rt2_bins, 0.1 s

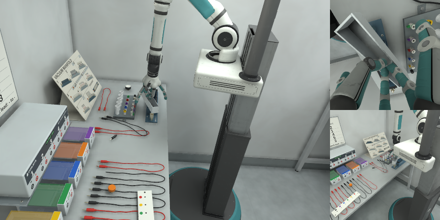R 409 -44 136, 7 -11 -99, 55 -83 13, 1, tips 0 -6 146, 89 -29 145, 6 8 148, -6 8 147, -89 -29 145. Base. Camera 143 1178 843, 12 -84 -53, -98 -19 9

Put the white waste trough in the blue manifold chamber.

0 129 112 130 128 128 115 255 128 128 128 128 128 128 128 128 128 128 128 128 128 128 128 128 128 128
